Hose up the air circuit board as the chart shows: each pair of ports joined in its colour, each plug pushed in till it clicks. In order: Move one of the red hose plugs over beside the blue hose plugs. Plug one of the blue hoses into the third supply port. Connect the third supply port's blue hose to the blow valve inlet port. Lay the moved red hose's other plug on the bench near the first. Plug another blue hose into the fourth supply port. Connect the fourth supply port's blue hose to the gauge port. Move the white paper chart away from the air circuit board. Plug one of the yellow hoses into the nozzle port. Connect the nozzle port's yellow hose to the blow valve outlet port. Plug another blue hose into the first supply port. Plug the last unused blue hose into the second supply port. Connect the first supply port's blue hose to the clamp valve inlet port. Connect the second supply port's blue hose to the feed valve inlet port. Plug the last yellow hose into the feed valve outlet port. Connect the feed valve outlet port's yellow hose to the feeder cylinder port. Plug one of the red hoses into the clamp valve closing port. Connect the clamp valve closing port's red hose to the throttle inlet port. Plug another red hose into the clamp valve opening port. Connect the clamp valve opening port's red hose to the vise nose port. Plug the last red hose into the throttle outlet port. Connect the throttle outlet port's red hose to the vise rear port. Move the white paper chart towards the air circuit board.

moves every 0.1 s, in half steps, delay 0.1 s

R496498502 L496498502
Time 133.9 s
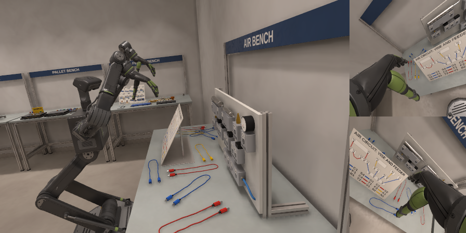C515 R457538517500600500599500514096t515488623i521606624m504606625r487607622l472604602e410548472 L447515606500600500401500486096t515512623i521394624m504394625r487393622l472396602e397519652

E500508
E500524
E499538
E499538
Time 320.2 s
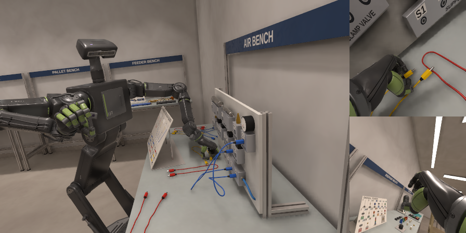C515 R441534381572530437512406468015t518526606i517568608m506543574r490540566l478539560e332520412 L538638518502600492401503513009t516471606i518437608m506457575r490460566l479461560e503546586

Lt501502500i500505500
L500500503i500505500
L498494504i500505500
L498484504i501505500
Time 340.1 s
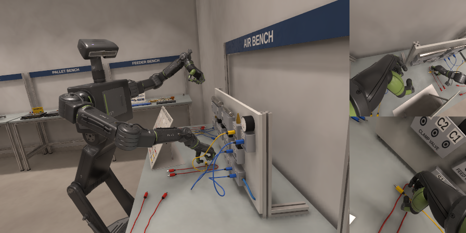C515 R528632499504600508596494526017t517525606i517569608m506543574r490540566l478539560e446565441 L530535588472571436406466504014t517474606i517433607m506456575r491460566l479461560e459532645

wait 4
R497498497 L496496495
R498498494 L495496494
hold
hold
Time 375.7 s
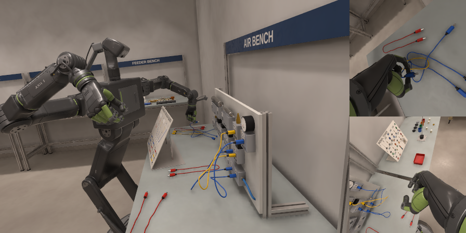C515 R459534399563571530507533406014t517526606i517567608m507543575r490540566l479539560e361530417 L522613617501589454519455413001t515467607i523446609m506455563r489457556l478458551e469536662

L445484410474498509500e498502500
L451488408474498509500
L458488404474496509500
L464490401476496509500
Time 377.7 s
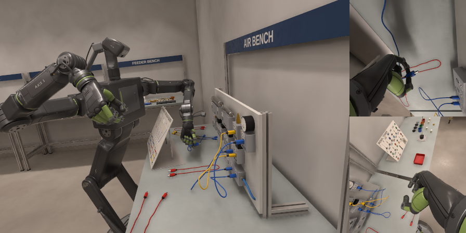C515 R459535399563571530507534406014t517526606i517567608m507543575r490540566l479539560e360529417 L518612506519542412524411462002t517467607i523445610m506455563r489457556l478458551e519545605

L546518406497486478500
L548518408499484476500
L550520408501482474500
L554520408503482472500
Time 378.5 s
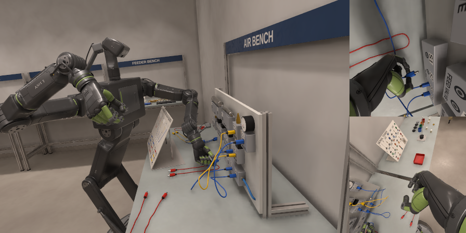C515 R459535398563571530507534406014t517526606i517567608m507543575r490540566l479539560e360529417 L538620469550531419502406465002t518467607i523445610m506455563r489457556l478458551e516556566

L522500491498496492500
L512500498
Lt503493496i498511493
hold
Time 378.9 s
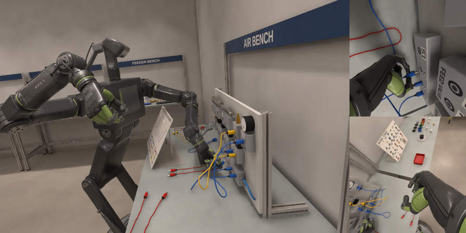C515 R459534399563571530507533406014t517526606i517567608m507543575r490540566l479539560e360529417 L542621466553529420499406466002t518467607i523445610m506455563r489457556l478458551e515557564

L500498502
hold
hold
hold
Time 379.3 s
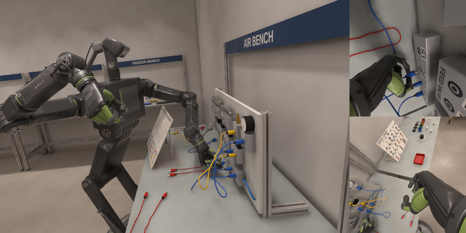C515 R459535399563571530507534406014t517526606i517567608m507543575r490540566l479539560e360529417 L542621466553529420499406465002t518467607i523445609m506455563r489457556l478458551e515557564

hold
hold
L500496504
hold
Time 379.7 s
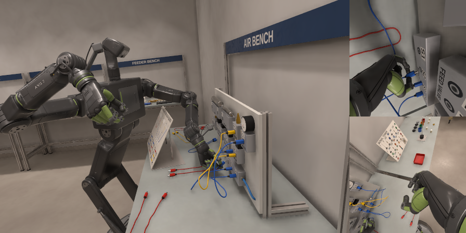C515 R459535399563571530507534406014t517526606i517567608m507543575r490540566l479539560e360529417 L542621467553529420499406465002t518467607i523445609m506455563r489457556l478458551e515557564

hold
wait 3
L502504500
L504508498
L504506498
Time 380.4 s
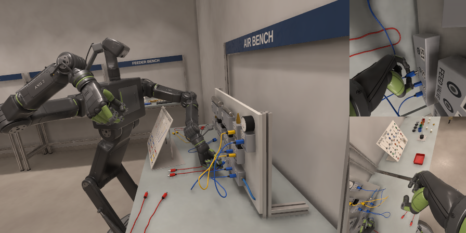C515 R459535399563571530507534406014t517526606i517567608m507543575r490540566l479539560e360529417 L543621466553529420499406465002t518467607i523445609m506455563r489457556l478458551e515558563

L506500500
L506496502
L506496504
L508496504
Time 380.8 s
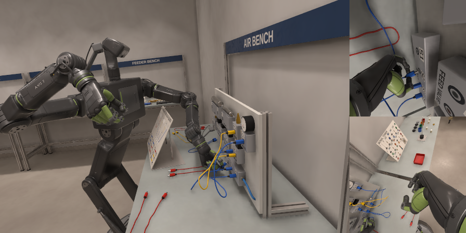C515 R459535399563571530507534406014t517526606i517567608m507543575r490540566l479539560e360529417 L544622466553529420499406465002t518467607i523445609m506455563r489457556l478458551e515558563

L508496504
hold
L502494506
L502494508
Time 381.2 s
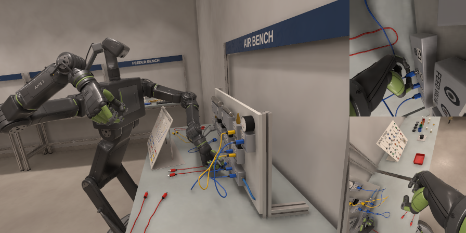C515 R459535399563571530507534406014t517526606i517567608m507543575r490540566l479539560e360529417 L545622466553529420499406465002t518467607i523445609m506455563r489457556l478458551e515558563

L500492510
L500490512
L501488514
L501488514
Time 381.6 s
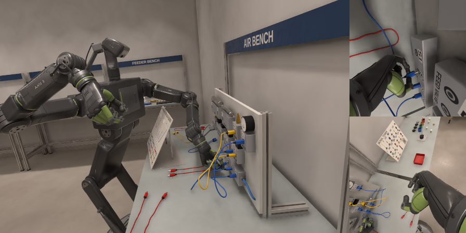C515 R459535399563571530507534406014t517526606i517567608m507543575r490540566l479539560e360529417 L544621467553529420499406466002t518467607i523445609m506455563r489457556l478458551e515557565

L503488516
L505488516
L507488514
hold
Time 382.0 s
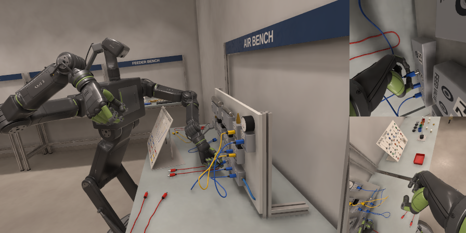C515 R459534399563571530507534406014t517526606i517567608m507543575r490540566l479539560e360529417 L544619469553529420499406466002t518467607i523445609m506455563r489457556l478458551e516556567

hold
L502498504
hold
Lt503491495i499513491m500500501r500500501
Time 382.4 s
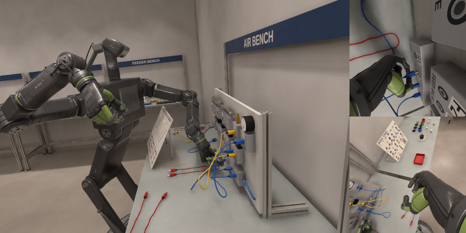C515 R459535399563571530507534406014t517526606i517567608m507543575r490540566l479539560e360529417 L544619470553528420499406466002t518467607i523445609m506455563r489457556l478458551e516556567

L502496508t503484490i500519486l501501501
L504494510t504478485i502523481
L508494508t504477485i505522483
L514494507
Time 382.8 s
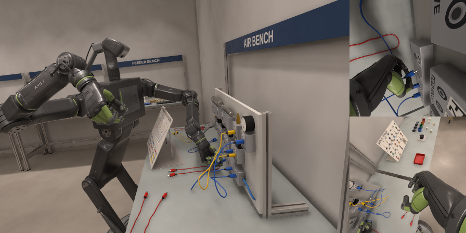C515 R459535399563571530507534406014t517526606i517567608m507543575r490540566l479539560e360529417 L544619471553529420499406466001t518467607i519446608m506455563r490457557l478459552e517556568

L520494507t504478486m500500499r500499499l500499499
L524494507
L526494507
L528494509
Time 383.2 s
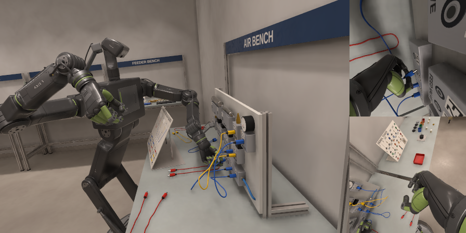C515 R458535398563571530507534406014t517526606i517567608m507543575r490540566l479539560e360529417 L545618470553529420499406466001t518466606i519445608m506455563r490457556l478458551e517556568

L524496511
L516498509
hold
hold
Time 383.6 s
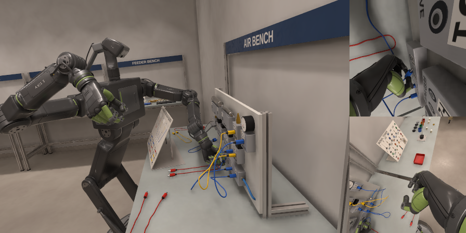C515 R459534399563571530507533406014t517526606i517567608m507543575r490540566l479539560e361529417 L548618471554528421499406466000t519466606i519445609m506455562r490457556l478458551e517555568

Lt503479488i506523482
hold
L506498504t502484491i504519487
L504500502t501494497i502507496
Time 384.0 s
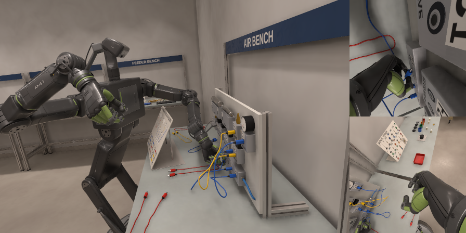C515 R459535399563571530507534406014t517526606i517567608m507543575r490540566l479539560e360529417 L548618471554528421499406466001t519466606i519445609m506455562r490457556l478458551e517555568

L500500500t500501500i500499500
L490500496t500503500i499497500
L478500493t500505500i498496499
L472500495t499509500i498490498m500501505r500502503l500502503
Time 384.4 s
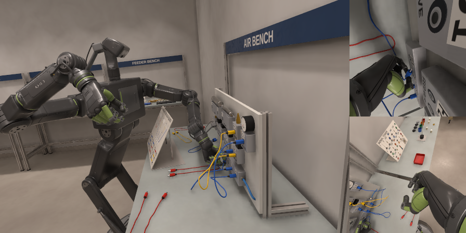C515 R459535399563571530507534406014t517526606i517567608m507543575r490540566l479539560e360529417 L547618470554528421499406466004t519468606i518442609m506455562r490457556l478458551e516556567

L476500499t499508500i499490498m500502507r500501503l500501503
L484498501t499503500i499494499m500501509r500502506l501502506
L494498502t500497500i500499500m500500506r500501503l501501503
Lt500495499i500502500m500499504r500500502e500494496
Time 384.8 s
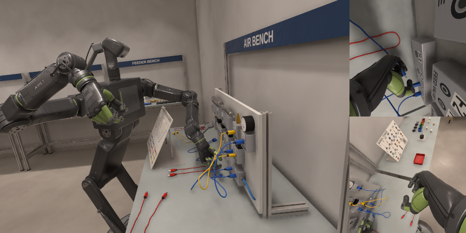C515 R459535399563571530507534406014t517526606i517567608m507543575r490540566l479539560e360529417 L543619469553528420499406466016t518476606i517433607m506457571r490459561l478460555e516557567

Lt500496500m500499503r500500502l500500502
hold
Li500501500m500500501r500500502
Lt500501500r500501503l501501502
